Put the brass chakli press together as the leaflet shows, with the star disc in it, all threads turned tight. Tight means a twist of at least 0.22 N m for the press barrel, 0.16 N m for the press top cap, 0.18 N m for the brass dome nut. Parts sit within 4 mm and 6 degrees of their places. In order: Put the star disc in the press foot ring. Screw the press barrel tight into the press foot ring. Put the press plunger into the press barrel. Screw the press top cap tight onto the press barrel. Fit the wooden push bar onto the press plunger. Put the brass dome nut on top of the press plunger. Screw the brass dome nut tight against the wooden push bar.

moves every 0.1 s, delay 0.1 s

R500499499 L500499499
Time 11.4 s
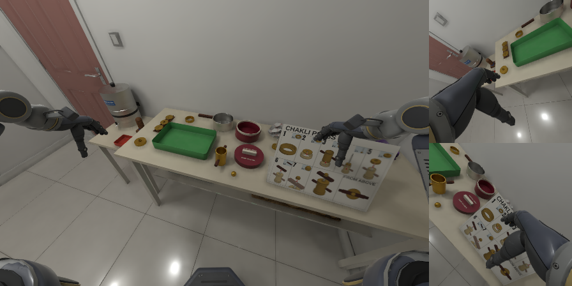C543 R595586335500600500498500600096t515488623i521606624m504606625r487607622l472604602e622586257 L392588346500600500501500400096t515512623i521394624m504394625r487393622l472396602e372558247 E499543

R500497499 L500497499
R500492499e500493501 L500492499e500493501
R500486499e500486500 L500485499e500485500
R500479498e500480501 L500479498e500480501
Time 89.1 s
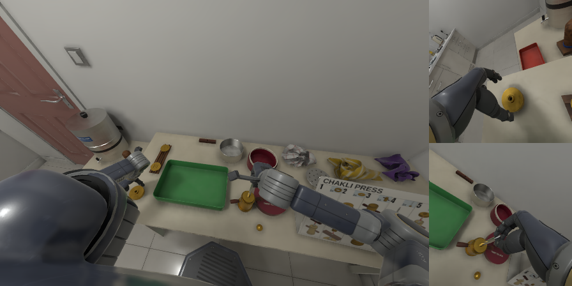C549 R538628312500600500523500597000t514538623i524554626m506549624r490542558l478541552e605598263 L396671327500600500598500520088t515505625i524402626m506401625r490460566l479461559e388592270 E520549

Rt502502500i499498499l501500501
R501501499t502504499i499497499r500500501l500500501
R501504499t502507498i499495498m500498499r500500499l500500499
R501508498t501508497r500501498
R501513498i499495498m500497499r500501497l500501498
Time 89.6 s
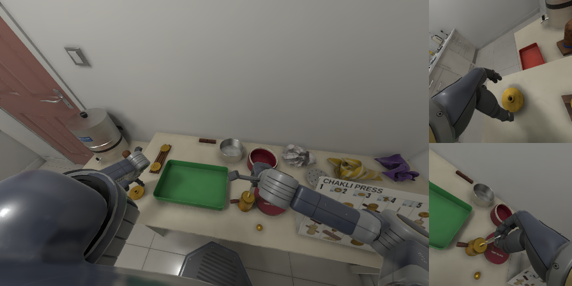C549 R538629312500600500523500597000t514539624i523553625m506549624r490542560l478541554e605598263 L396671327500600500598500520088t515505625i524402626m506401625r490460566l479461559e388592270 E520549

R501518499t501506498l500501498
R501522499
R500524498r500501499e501505492
R501525498e501505492
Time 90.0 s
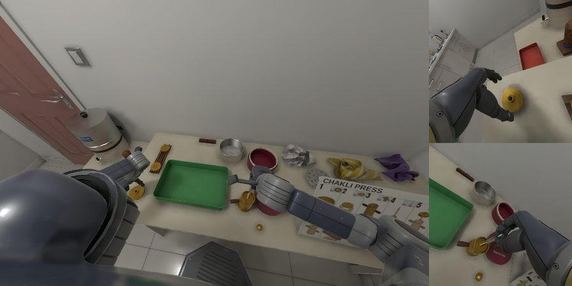C549 R539635313500600500523500597000t515541623i524552625m506547623r490542557l478542551e605601260 L396671327500600500598500520088t515505625i524402626m506401625r490460566l479461559e388592270 E520549

R501526498e501506491
R501526498
R501524498
R501520498
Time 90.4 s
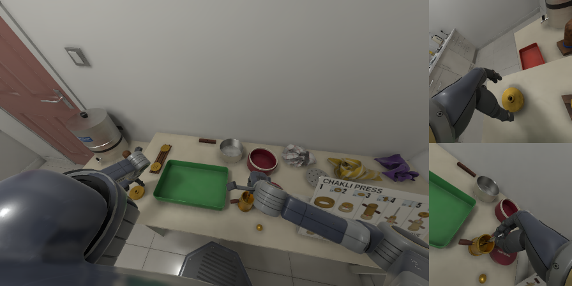C549 R538646313500600500523500597000t515541623i524552625m506547623r490543556l478542551e605603257 L396671327500600500598500520088t515505625i524402626m506401625r490460566l479461559e388592270 E520549

R501515498
R501513499
R500512498
R501509498
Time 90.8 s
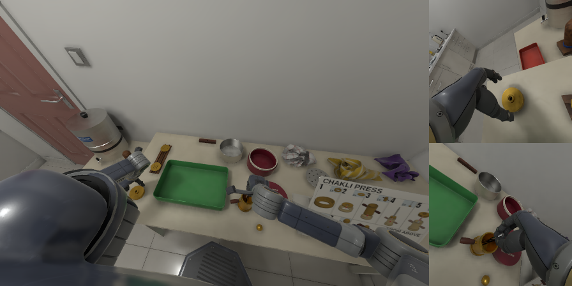C549 R538652313500600500523500597000t515541623i524552625m506547623r490543556l478542551e605605255 L396671327500600500598500520088t515505625i524402626m506401625r490460566l479461559e388592270 E520549

hold
R501507499
hold
R501506499t500506499i499498500m500503502
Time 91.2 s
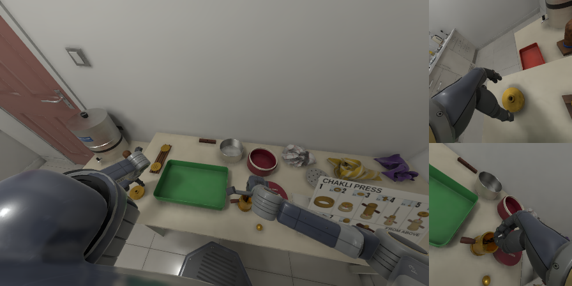C549 R539653313500600501523499597000t516540623i523551624m506545622r490543556l478542551e605606255 L396671328500600500598500520088t515505625i524402626m506401625r490460566l479461559e388592271 E520549

R501501498t500504499i500499500
R501496497t500503499r500499500
R502491497r500499501l501500501e502495504
R502488497r500499502l501499502
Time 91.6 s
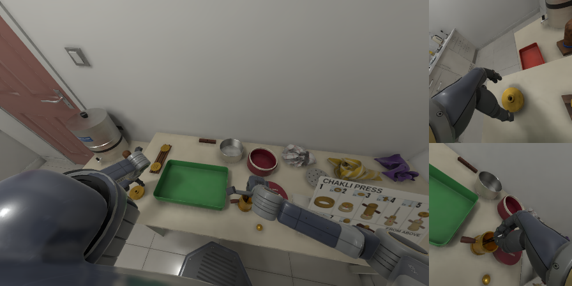C549 R539652312500600500523500597000t516541623i524552625m505547623r490543556l478542551e605606254 L396671328500600500598500520088t515505625i524402626m506401625r490460566l479461559e388592270 E520549

R501491497t500501500
Rr500499502l500499502
Rt499500500
Rr500500502
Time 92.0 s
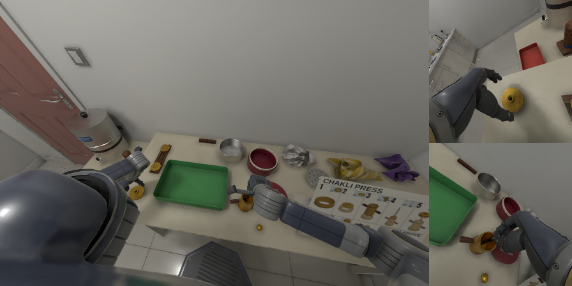C549 R539649311500600500523500597000t516541623i524552625m506548624r490542559l479540553e606604255 L396671327500600500598500520088t515505625i524402626m506401625r490460566l479461559e388592270 E520549

Ri499499500m500501501l501500501 L501501499
R501495499t499496500i500504500m501506501r500500502l501500502 L501510498
R501491499t499487501i501513501m501516501r500498503l500500502 L500519496
R500491499t499482501i501517500m501522501r500499504 L500524496
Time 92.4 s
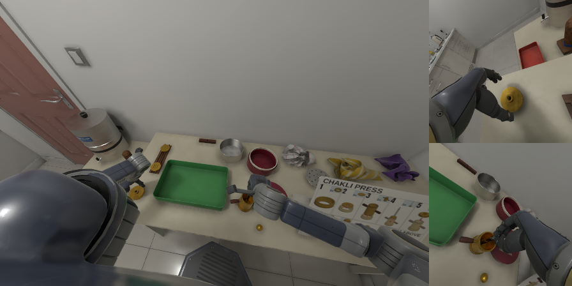C549 R539648311500600500523500597000t516539623i524554625m506552625r490541561l479540555e606604255 L396674327500600500598500520088t515505625i524402626m506401625r490460566l479461559e388593270 E520549

R500490499i500515500m500517500r500499503l500500502 L500524497e505509504
R501483499i500512499m500514500 L501522498
R504474500t500497500i499506500m500505500r500500502l500500502 L501519499
R514467501500502500500i499501500m500501500e508486503 L501511499
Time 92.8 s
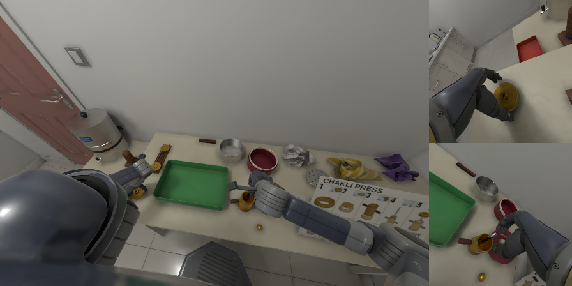C549 R539641311500600500523500597035t515523624i525573625m506574625r490540565l479540558e606603257 L396684326500600500598500520088t515505625i524402626m506401625r490460566l479461559e390597271 E520549

R527463503500503500500m500498500e515482496
R537467504500504500500l501499501e519483487
R543473505500505500500e520486480
R545475506500505500500e518486478
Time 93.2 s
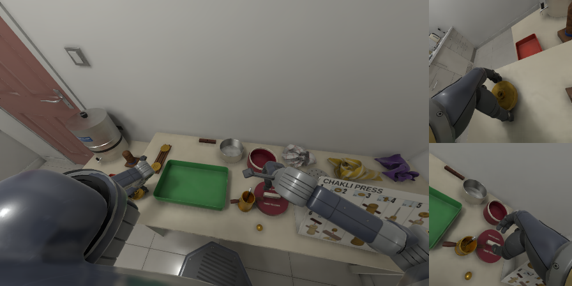C549 R552627313500600500528500596036t515521624i524572625m506573625r490540566l479540559e611597255 L396686326500600500598500520088t515505625i524402626m506401625r490460566l479461559e391598271 E520549

R545476505500506500500e517487477
R546478503500506500500e515488475
R548481500500506500500e513490472
R549484497500506499500e511493470
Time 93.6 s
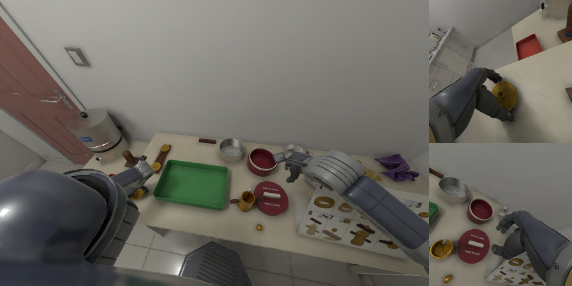C549 R572617316500600500536501593036t515521624i524572625m506572625r490540566l479539559e619591244 L396686326500600500598500520088t515505625i524402626m506401625r490460566l479461559e391598271 E520549

R549488493500506500500e509495467
R550492489500506500500e506497465
R549495486500507500500e503500464
R549497484500507500500e500502465
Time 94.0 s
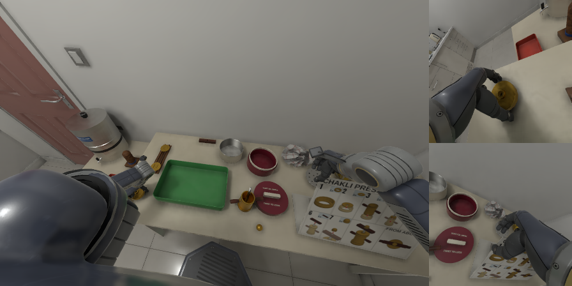C549 R593612313500600499545501589036t515521624i524572625m506572625r490540566l479539559e622589229 L396686326500600500598500520088t515505625i524402626m506401625r490460566l479461559e391598271 E520549

R547499484501506499500e498502467
R539500486500505499500e498501474
R529500489500504500500e498500482
R516500494
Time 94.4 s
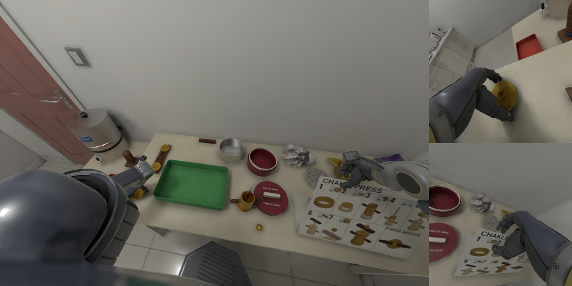C549 R612612307500600499552501585036t515521624i524572625m506572625r490540566l479539559e622589216 L396686326500600500598500520088t515505625i524402626m506401625r490460566l479461559e391599271 E520549

hold
hold
hold
hold
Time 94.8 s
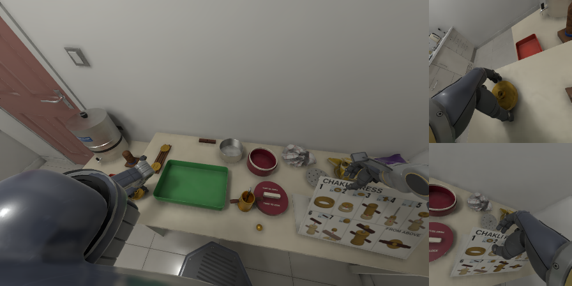C549 R614612306500600500553500585036t515521624i524572625m506572625r490540566l479539559e622589213 L396686326500600500598500520088t515505625i524402626m506401625r490460566l479461559e391598271 E520549

hold
hold
R499500498 L499500499
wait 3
Lt500496500i500504500m500505500
hold
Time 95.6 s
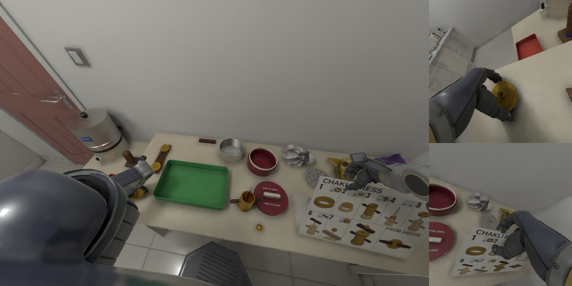C549 R614612306500600500553500585036t515521624i524572625m506572625r490540566l479539559e622589213 L396686326500600500598500520088t515505625i524402626m506401625r490460566l479461559e391598271 E520549

Lt500496500i500504500m500505500
Lt500497500i500504500m500505500
Lt500497500m500505500
Lt500497500i500504500m500505500
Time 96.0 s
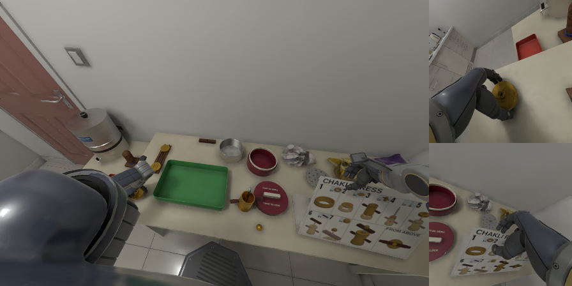C549 R614612306500600500553500585036t515521624i524572625m506572625r490540566l479539559e621589213 L396686326500600500598500520077t515500625i524408626m506407625r490460566l479461559e391598271 E520549

Lt500497500i500504500m500505500
Lt500502500i500504500m500505500
Li500504500m500501500
Lt500497500i500500499m500501500
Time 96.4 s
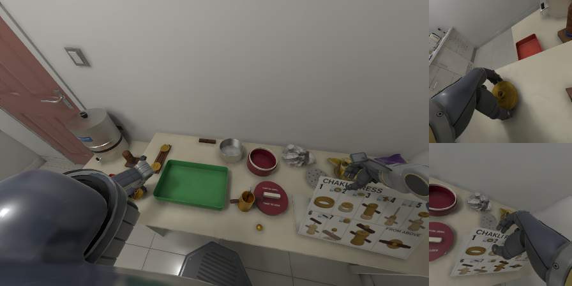C549 R614612306500600500553500585036t515521624i524572625m506572625r490540566l479539559e621589213 L396686326500600500598500520071t515498625i524412626m506413626r490460566l479461559e391598271 E520549

Lt500487500i500503500m500505499r500500498l500500499
Lt501479500i499507500m500509499r500500497l501500497
L500491500t501479499i499511500m500511498
L500477499t501478499i499512500m500513498r500500497l501499497
L503464499500502500500r500500497e490483496
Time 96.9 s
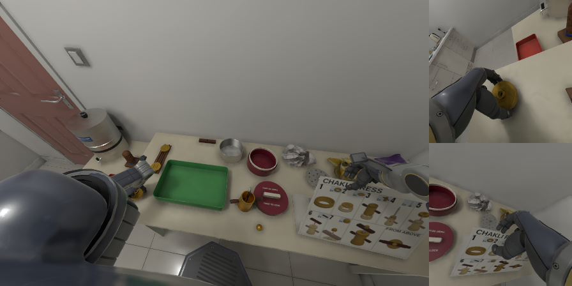C549 R614612306500600500553500585036t515521624i524572625m506572625r490540566l479539559e622589213 L396685326500600500598500520067t515496625i523413625m506414625r490460564l479461557e391598271 E520549

L509454501501505500500l500500498e489478499
L520454504500510500500r500500497l500500498e491480504
L534462507500516500500e496486513
L545472510500521500500t500478499r500499497l500499498e500491521
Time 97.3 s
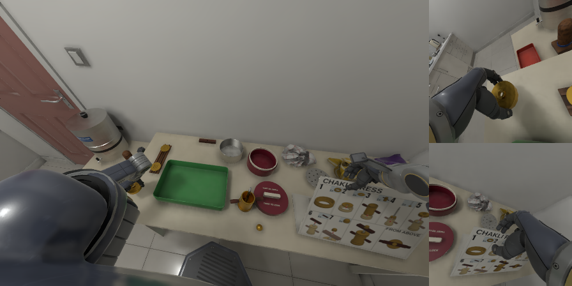C549 R614612306500600500553500585036t515521624i524572625m506572625r490540566l479539559e622589213 L401667328500600500599500511067t515496625i524414626m506414625r490460561l479460554e387590270 E520549

L549480511500523500500e504495527
L551484511500524500500e507498530
L551485511500525500500r500499498l500499499e510499532
L551485510500525500500e512498534
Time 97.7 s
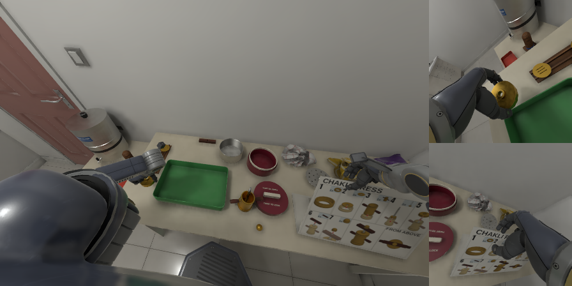C549 R614612306500600500553500585036t515521624i524572625m506572625r490540566l479539559e621589213 L421658332500600500597500478067t515496625i524414626m506414625r490459558l478459552e388587281 E520549

L551485510500524499500e515498535
L551485509500524499500r500498499l500499499e518498535
L552485507500524500500e521499535
L552486505500523500500e524499535
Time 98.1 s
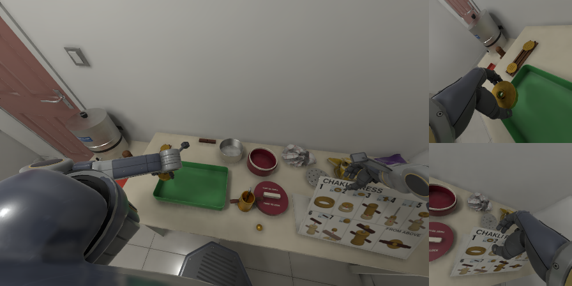C549 R614612305500600500553500585036t515521624i524572625m506572625r490540566l479539559e621589213 L444651337500600500582500443067t515496625i524414626m506414625r490458556l478458551e394586296 E520549

L553487502500522499500e527500533
L553488499501521499500e530500532
L553489496501520499500e533501530
L552490493500519500500e536502528
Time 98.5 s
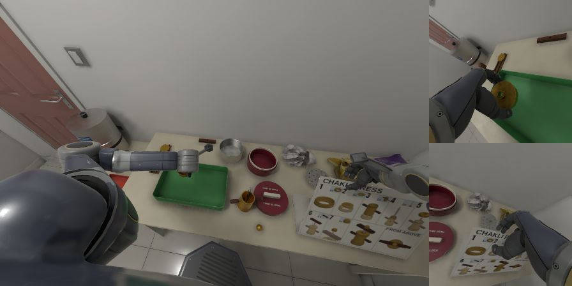C549 R614612305500600500553500585036t515521624i524572625m506572625r490540566l479539559e621589213 L467646338500600500559500419067t515496625i524414626m506414625r490457556l478458551e406586311 E520549

L552491490500518500500e539502526
L552491487500517499500e542503523
L551492484500516499500e544503520
L551494482500515500500e547503517
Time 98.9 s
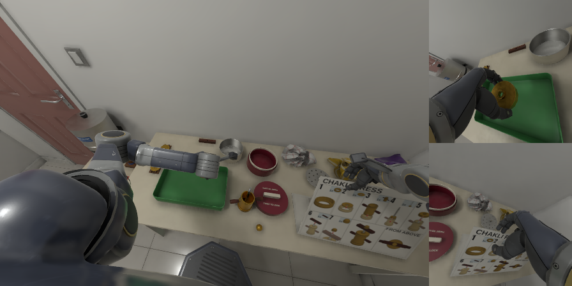C549 R614612305500600500553500585036t515521624i524572625m506572625r490540566l479539559e621589212 L491642334499600500534500406067t515496625i524414626m506414625r490457556l478458551e424587323 E520549

L550494481500514500500e548503513
L550494479500514499500e548502509
L550495479500514499500e548500506
L549495479500513500500e548498503
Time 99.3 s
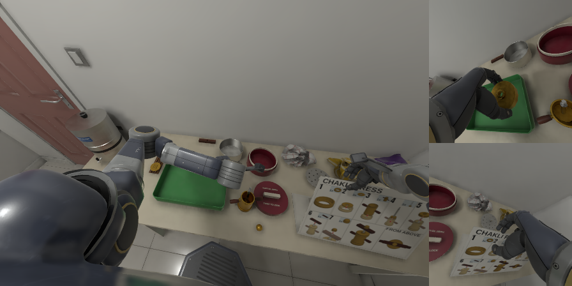C549 R614612305500600500553500585036t515521624i524572625m506572625r490540566l479539559e621589212 L513639326499600500512500401067t515496625i524414626m506414625r490457556l478458551e445588329 E520549

L549495479500513499500e547497500
L541499482500512499500e538498497
L528506487500508499500e524501496
L514508493500504499500
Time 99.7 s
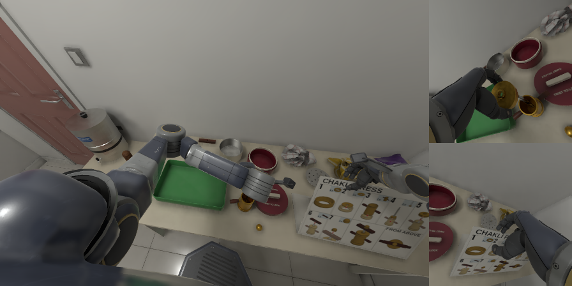C549 R614612305500600500553500585036t515521624i524572625m506572625r490540566l479539559e621589212 L534638318499600500493500400067t515496625i524414626m506414625r490457556l478458551e465588329 E520549

L504504497
L499500500
hold
hold
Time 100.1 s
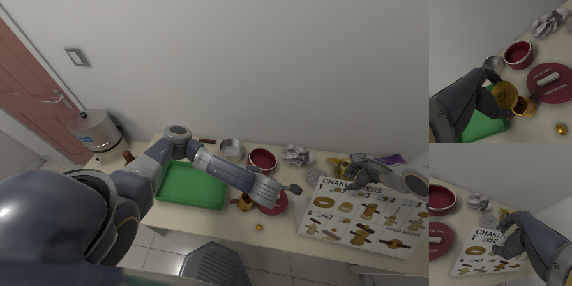C549 R614612305500600500553500585036t515521624i524572625m506572625r490540566l479539559e621589212 L538641316500600500489500401067t515496625i524414626m506414625r490457556l478458551e468589328 E520549

hold
hold
hold
L497499500
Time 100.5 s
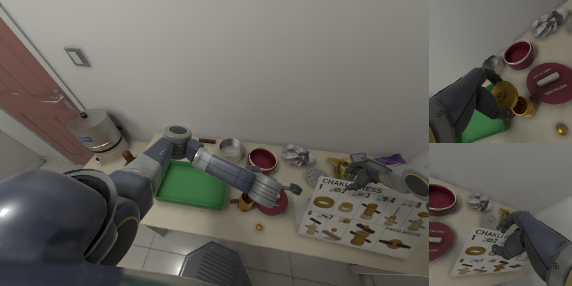C549 R614612305500600500553500585036t515521624i524572625m506572625r490540566l479539559e621589212 L538641316500600500489500401067t515496625i524414626m506414625r490457556l478458551e468589328 E520549

hold
hold
L499499499
hold
Le497516493
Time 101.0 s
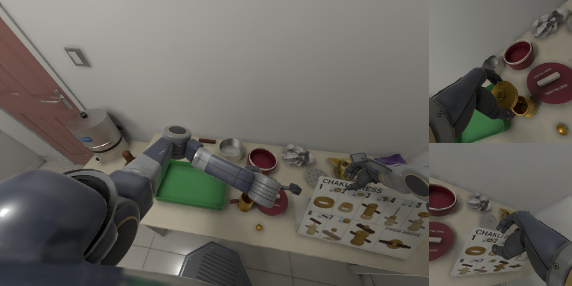C549 R614612305500600500553500585036t515521624i524572625m506572625r490540566l479539559e621589212 L538641316500600500489500401067t515496625i524414626m506414625r490457556l478458551e468589328 E520549

L499499499e493533485
Le493539480
Le494537478
Le496534475
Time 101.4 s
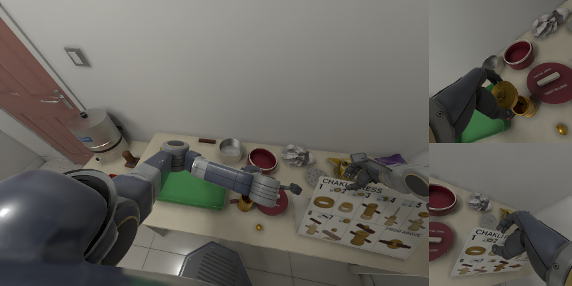C549 R614612305500600500553500585036t515521624i524572625m506572625r490540566l479539559e621589212 L538641316500600500490500401067t515496625i524414626m506414625r490457556l478458551e466600323 E520549

Le497532473
Le499530472
Le500527471
Le501524470
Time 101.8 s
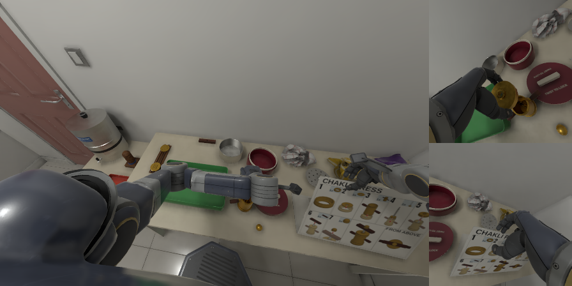C549 R614612305500600500553500585036t515521624i524572625m506572625r490540566l479539559e621589213 L538641316500600500490500401067t515496625i524414626m506414625r490457556l478458551e464614311 E520549

Le502522470
Le504519471
Le503512480
hold
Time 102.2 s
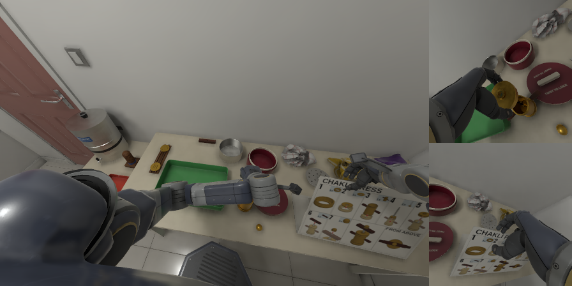C549 R614612305500600500553500585036t515521624i524572625m506572625r490540566l479539559e621589213 L538641316500600500490500401067t515496625i524414626m506414625r490457556l478458551e465624298 E520549

hold
hold
L498505501499500498500
L497510501499500496500
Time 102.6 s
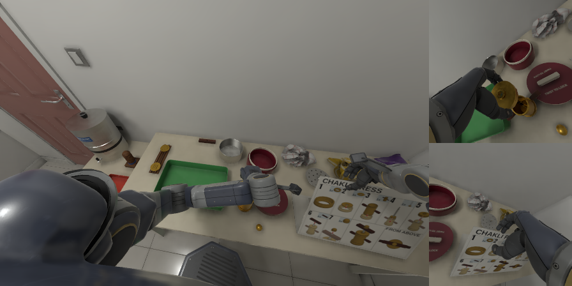C549 R614612305500600500553500585036t515521624i524572625m506572625r490540566l479539559e621589213 L538641316500600500489500401067t515496625i524414626m506414625r490457556l478458551e466625296 E520549

L497512500499500497500
L498511499
L499511499
L499509500
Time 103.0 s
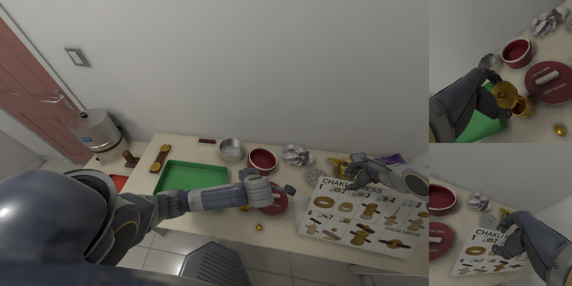C549 R614612305500600500553500585036t515521624i524572625m506572625r490540566l479539559e621589213 L538647317503600498489499401067t515496625i524414626m506414625r490457556l478458551e462628292 E520549

L499509500
L499508499
L498504499
hold
